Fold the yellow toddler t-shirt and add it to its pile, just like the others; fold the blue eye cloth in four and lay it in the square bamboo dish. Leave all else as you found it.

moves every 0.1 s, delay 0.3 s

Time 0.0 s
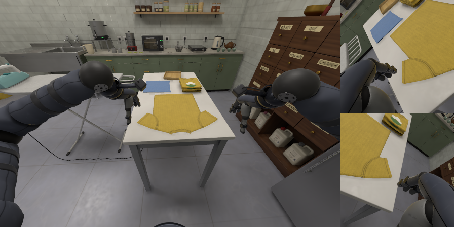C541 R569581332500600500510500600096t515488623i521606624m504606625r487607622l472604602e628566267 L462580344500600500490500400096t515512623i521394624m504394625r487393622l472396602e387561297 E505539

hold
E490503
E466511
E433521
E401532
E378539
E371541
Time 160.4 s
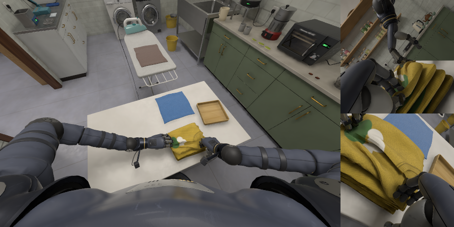C559 R550667289505599487470514594045t515517624i521577626m504577625r488577621l472579609e629587255 L500668299563573525423563510000t517457622i522442626m503444625r487449622l473447609e394593287 E500557

R500495500 L503498499t498511502i500497499m500495500r500491500l499491500
R500495500501499500500t500501500r500497500l500497500 L502498500t498510502i500496500m500496500l500494500
R501496500r500499500l500499500 L502498500t499507501i500495501m500496501r500496500l501495500
R501495500501499501500t500502500r500497500l500497500 L502498500t500504500i500496500m500496500r500496500l501496500
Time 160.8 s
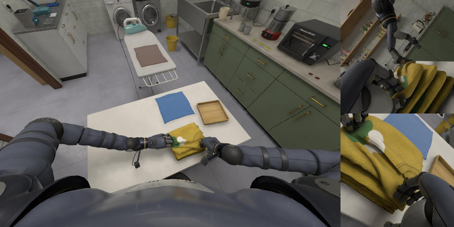C559 R550666289505599487469514594044t515517624i521576625m504576625r488577621l472579609e629586255 L501668299563573525423563510005t516462623i521442625m504441625r487442622l472441609e394593287 E500557

R500494500t500501500r500501500l500501500 L502498500t500503500i500496500m500496500r500496500l500496500
R500494499r500499500l500499500 L502498499r500497500l500497500
R500495499501499500500i500499500m500499500r500501500l500501500 L502499499t500504500i500496500m500496500r500496500l500496500
R501495500501498500500t500501500i500500501m499500500 L502499500
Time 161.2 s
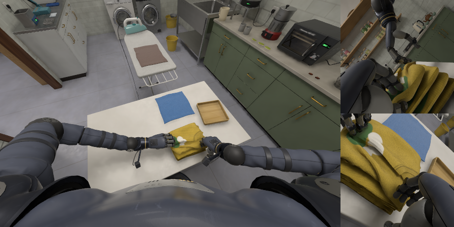C559 R550664289504599489468512594043t515518625i521576625m504576625r488575622l472577609e630585254 L502667299563573525423563510019t515470625i521436625m504436625r487436622l473434609e394593287 E500557

R501494500t499500500i500499500m500499500 L502498500t500504500i500496500m500496500r500496500l500496500
R501494500501499501500t500501500
R501494500501498501500r500499500 L498498499
R501495500l500499500 L494498498499499501500t501502500i500499500m500499500l500499500
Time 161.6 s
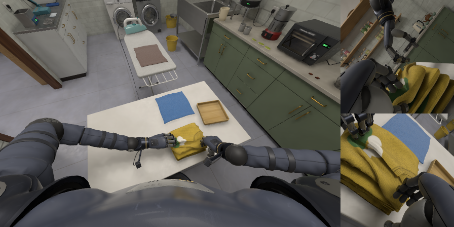C559 R550661289504599490466511593042t515519625i521576626m504576625r488576622l472577609e631583253 L503666299563573525423563510027t514474625i521432625m504432625r487432622l473430609e394594287 E500557

R501495500501499501500i500499500m500499500 L491498498
R501495500501498501500 L490498498499499501500r500499500l500499500
R502496500501494501500 L490497498498499501500
R502496501501490502500t500501500i500501500 L489496498i500499500m500499500
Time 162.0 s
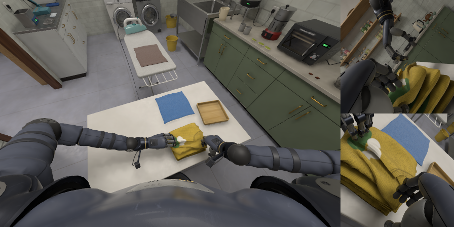C559 R550659289503600491464510593041t515519625i521575625m504575625r488575622l472577609e632581252 L501665298562574525423563509032t515477625i521430625m504430625r487429622l473427609e393593286 E500557

R503497501501489502500t500501500i500500501 L489495498498499501500
R503497501501489502500t500500499 L489495498498499502500t500501500r500499500l500499500
R504496502501489502500t500499500i500499500 L491494498498499502500
R504496502501489502500t499500500r500499500 L491494499498499501500
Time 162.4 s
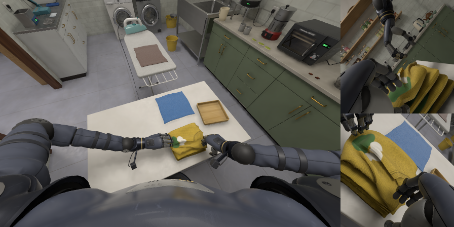C559 R551657289502600493454507589040t515520625i521574625m504574625r488575622l472577609e634577251 L496664297561575525422562506033t515477625i521429625m504429625r487429622l472427609e390590285 E500557

R505497502500488502500t500500501 L493493499498499501500
R505497503500488502500t500501500 L495492500498498502500
R506497504501489502500 L498490503497497504500e494492497
R506497503501489502500m500499500l500499500 L500489506496497506500
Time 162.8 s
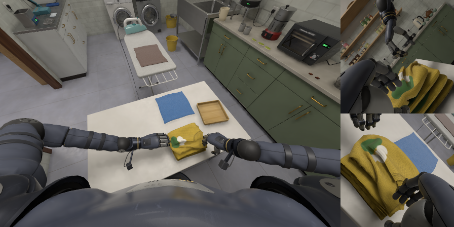C559 R553656290501600494440505580039t515520624i521574625m504574625r488574622l472577609e636572248 L492662297559577523420560503035t515478624i521428625m504428625r487428622l472426609e386587283 E500557

R506497503501489502500 L502486511495496507500
R507497504500489502500 L502484517493495508500
R507497505500489502500 L503482523493496509500
R507498505501489502500t500501500i500499500 L504481527494496509500
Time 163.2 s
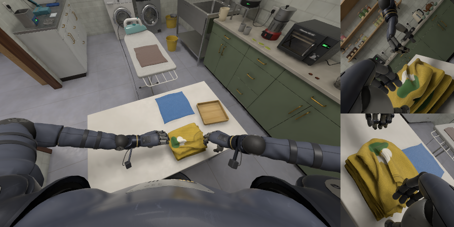C559 R555655291499600495427502568038t515520624i521574625m504574625r488574622l472576609e637567247 L492658298553582522416554497035t515478624i521428625m504428625r487428622l472426609e383584281 E500557

R507498505501489502500t500501500 L503483529494495509500e503519489
R507498505501490502500t500501500 L502487529494495509500
R507498505501490502500t500499500 L505490529495495509500
R508499505500490502500t500499500r500499500 L507495525495495508500
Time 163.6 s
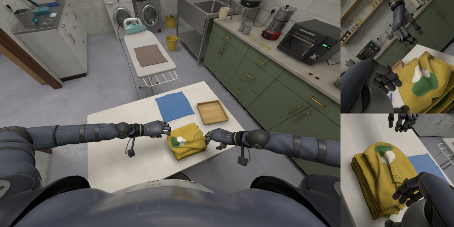C559 R558654293496600496417499555038t515521624i521573625m504573625r488574622l472576609e637564246 L493651308540590516410542486035t515478624i521428625m504428625r487428622l472426609e381587276 E500557

R508499505500490501500 L509497522496495507500
R507499505501491501500 L509499520497496506500
R507499504501491502500t500501500 L510500518497496505500
R507499504500492502500l500499500 L512500518497496505500
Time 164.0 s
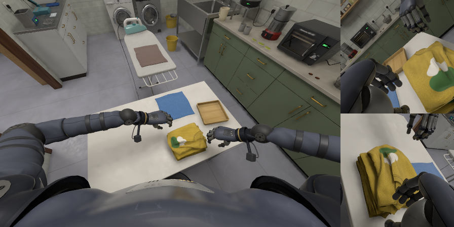C559 R561653295494600496410496543038t515520624i521573625m504573625r488574622l472576609e638562246 L494647319527596511407529477035t515478624i521428625m504428625r487428622l472426609e386590280 E500557

R506499504500492501500m500499500 L513500518497497505500
R506499505501492501500 L513500516498497505500
R506500505501493501500 L513501514498497504500
R505500503500494501500 L512501513498497504500
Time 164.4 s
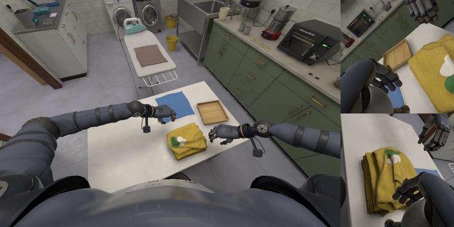C559 R564652297492600496405494531037t515521624i521573625m504573625r488573621l472575609e638562247 L499647327519598507407520470035t515478624i521428625m504428625r487428622l472426609e394592287 E500557

R505499503500494501500 L511501512498497504500
R505500503500495501500 L510501511499498503500
R504500503500496501500 L509501509499498503500
R503500502500496501500 L508501507
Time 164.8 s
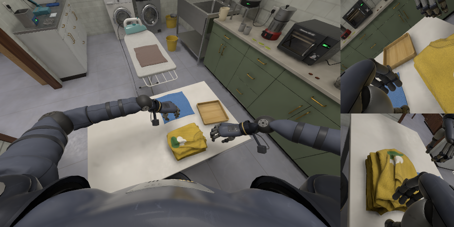C559 R567652299491600496403492521037t515521624i521573625m504572625r488573621l472575609e637563248 L504648333512599504407513465035t515478624i521428625m504428625r487428622l472426609e402593293 E500557

hold
R500500500 L501500501500500500500
hold
hold
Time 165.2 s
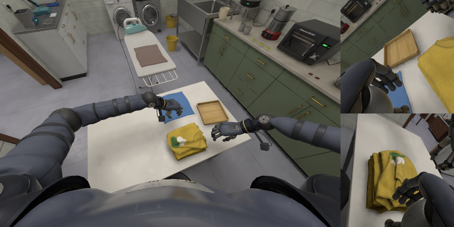C559 R568652300490599496401490514037t515521624i521573625m504572625r488573621l472575609e637563249 L508648337508600503407509463035t515478624i521428625m504428625r487428622l472426609e407593297 E500557

R498500500501499500500 L503500499
R495500499501498499500 L507501498500500501500
R492500498500497499500e499500506 L510502497
R490500498500497500500e498499509 L512502497
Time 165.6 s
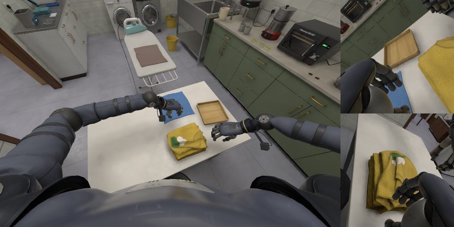C559 R568652300490599496401491514037t515521624i521573625m504572625r488573621l472575609e637564250 L508648337508600503407509463035t515478624i521428625m504428625r487428622l472426609e408593297 E500557

R488501499501496500500e498501509 L513503497499500501500
R488501498501496499500 L514503497
R487502498501495499500 L515503497500500501500
R487502498501495499500 L516504496500500501500
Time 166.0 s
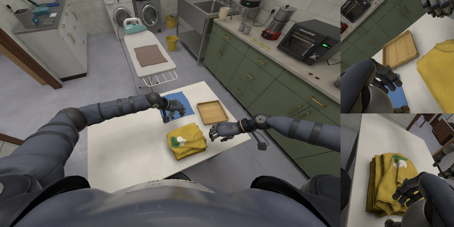C559 R565652300491600496401491510037t515521624i521573625m504572625r488573621l472575609e636564252 L512649336507600503407508463035t515478624i521428625m504428625r487428622l472426609e411594298 E500557

R486503497500495499500 L516505496
R486503497501494499500 L515505496500500501500
R487504498501494499500 L514506497
R488504498501494499500 L514506497500500501500
